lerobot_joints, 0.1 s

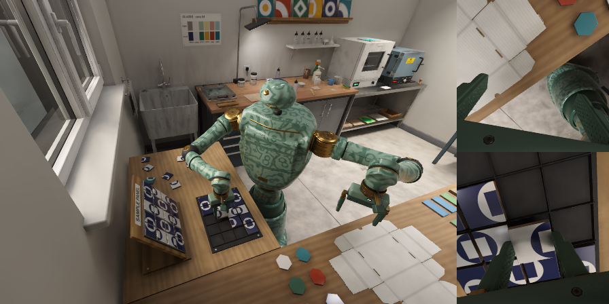R joints 75 24 -73 100 113 -125 64, 470 -81 42, 0 0 -100, 77 -63 0, 49. L joints 95 89 -62 121 159 -143 90, 346 425 230, 0 0 -100, 0 -100 0, 110. Torso joints 293. Base. Camera 993 249 847, -70 -40 -59, -51 86 2
{"right_j1.pos": 75.2, "right_j2.pos": 23.7, "right_j3.pos": -72.8, "right_j4.pos": 99.9, "right_j5.pos": 113.3, "right_j6.pos": -124.9, "right_j7.pos": 64.1, "right_grip.pos": 44, "left_j1.pos": 95.1, "left_j2.pos": 89.0, "left_j3.pos": -62.4, "left_j4.pos": 121.4, "left_j5.pos": 158.7, "left_j6.pos": -142.7, "left_j7.pos": 90.4, "left_grip.pos": 100, "t1.pos": 293.0, "forward.pos": 0.0, "left.pos": 0.0, "turn_left.pos": 0.0}

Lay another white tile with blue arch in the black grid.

{"right_j1.pos": 74.9, "right_j2.pos": 23.6, "right_j3.pos": -72.7, "right_j4.pos": 99.7, "right_j5.pos": 113.0, "right_j6.pos": -124.7, "right_j7.pos": 63.8, "right_grip.pos": 35, "left_j1.pos": 95.1, "left_j2.pos": 89.0, "left_j3.pos": -62.4, "left_j4.pos": 121.4, "left_j5.pos": 158.7, "left_j6.pos": -142.7, "left_j7.pos": 90.4, "left_grip.pos": 100, "t1.pos": 293.0, "forward.pos": 0.2, "left.pos": -0.1, "turn_left.pos": 0.0}
